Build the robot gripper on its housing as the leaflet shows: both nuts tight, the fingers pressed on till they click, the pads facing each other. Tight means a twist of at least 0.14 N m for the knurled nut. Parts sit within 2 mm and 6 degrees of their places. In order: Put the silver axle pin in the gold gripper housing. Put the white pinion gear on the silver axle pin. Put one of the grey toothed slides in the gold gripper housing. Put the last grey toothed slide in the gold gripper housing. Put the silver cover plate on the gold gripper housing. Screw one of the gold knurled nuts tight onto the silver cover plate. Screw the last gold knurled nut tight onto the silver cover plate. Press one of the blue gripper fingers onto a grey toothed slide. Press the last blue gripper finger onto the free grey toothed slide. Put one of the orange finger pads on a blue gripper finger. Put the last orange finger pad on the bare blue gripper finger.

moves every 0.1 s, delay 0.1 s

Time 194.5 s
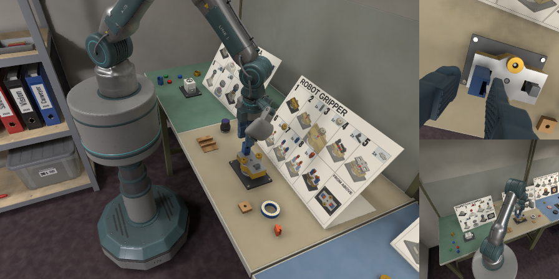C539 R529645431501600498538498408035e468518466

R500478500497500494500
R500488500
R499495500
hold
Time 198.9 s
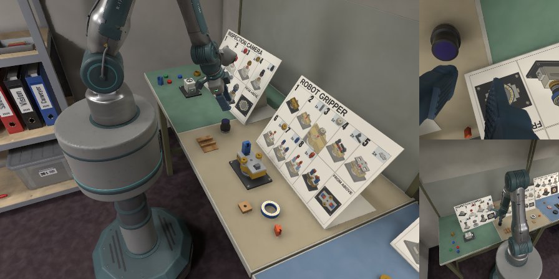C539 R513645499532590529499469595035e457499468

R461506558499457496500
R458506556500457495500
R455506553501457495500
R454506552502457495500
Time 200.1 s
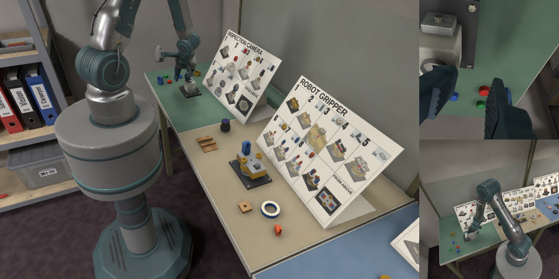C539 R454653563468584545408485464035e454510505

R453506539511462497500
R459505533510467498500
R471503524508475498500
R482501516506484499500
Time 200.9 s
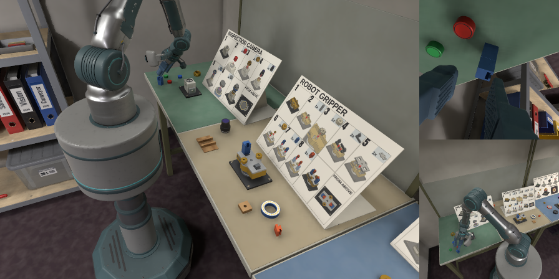C539 R432657582447579531449499414035e447521523

hold
R500499499
R500500499
R500505497
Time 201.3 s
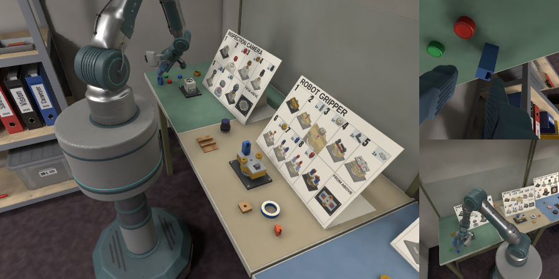C539 R432657581447579532448500414035e447521523

R499511495
R495515498
R491516503
R490514506
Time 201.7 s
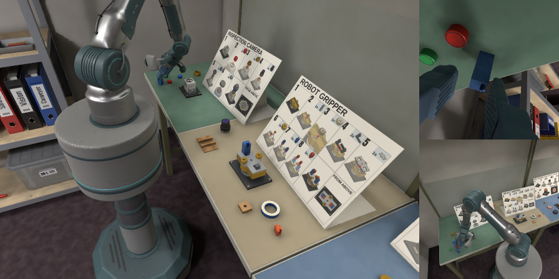C539 R430663582447579532448500414035e448525527

R492511505
R495507503
R497505502
hold
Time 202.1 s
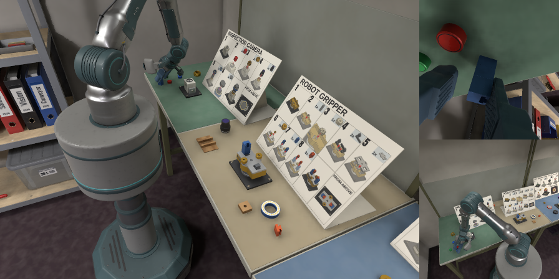C539 R428667583447579531448500414035e447528530

R499499500
hold
R499499499500500500474
hold
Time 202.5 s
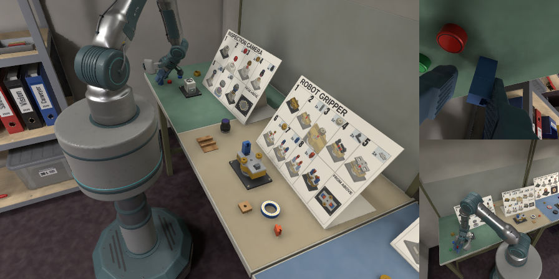C539 R428667584447579532448500414035e447528530

hold
hold
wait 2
R500497499
R500494499
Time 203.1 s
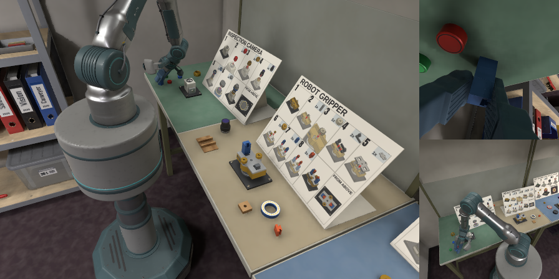C539 R428667584447579531448500414019e447528530

R500491498
R500491498
R500493499
R499496499
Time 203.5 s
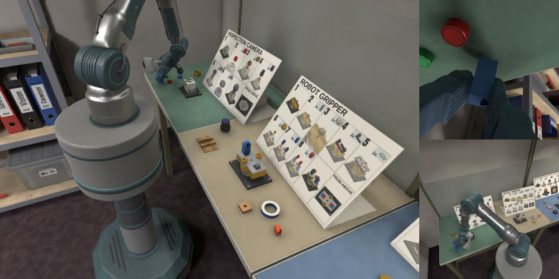C539 R428664584447579532448500414019e447527529

hold
hold
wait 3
R501499497
hold
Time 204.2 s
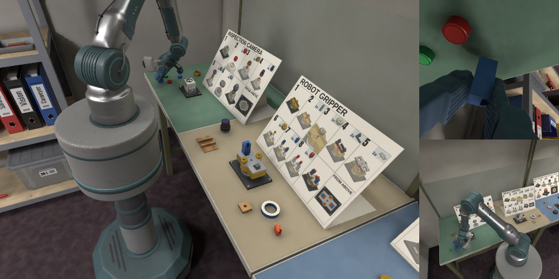C539 R428664584447579532448500414019e446526529

hold
hold
R500489499502500499500
R501478498503501498500
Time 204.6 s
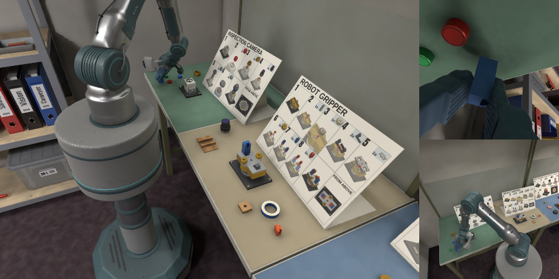C539 R428664583447579532448500414019e447526529

R505463495504502498500
R510454492505504498500
R519452486505506498500
R527457480504509498500
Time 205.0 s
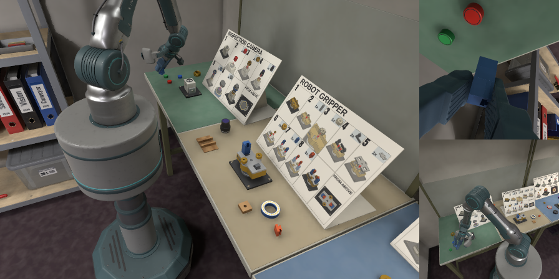C539 R432648581452578539445507417019e444515519

R537466473503513499500
R545475467501516500500
R550485461499519501500
R552493459498521501500
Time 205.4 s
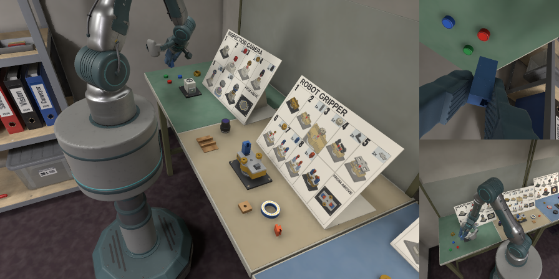C539 R451635568463577552426510433019e446503498

R553498457497522502500
R553500455497523502500
R552500453497524502500
R550500452498524502500
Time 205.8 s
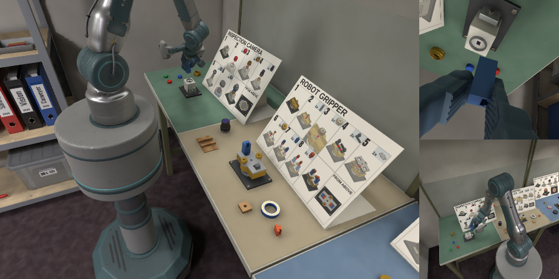C539 R470635552476578559410506456019e450501488

R549500451498524502500
R548500450498524501500
R546500448498525501500
R544500446499525501500
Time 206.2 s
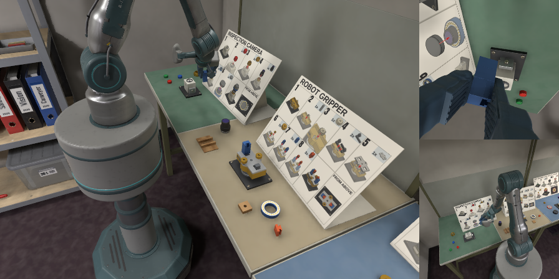C539 R490635532495578562401502489019e455499476

R541500443499525501500
R539500442499524501500
R537500440499524501500
R535500439499524501500
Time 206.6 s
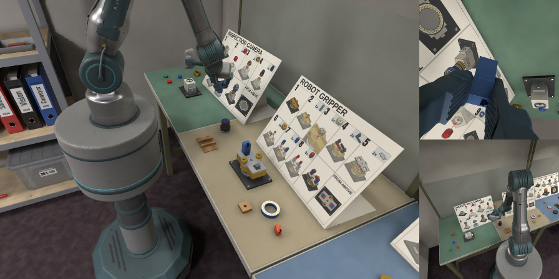C539 R507635508515578560403500524019e457498464

R532500438499523500500
R529500437499523500500
R527499435499522500500
R525499434499522500500
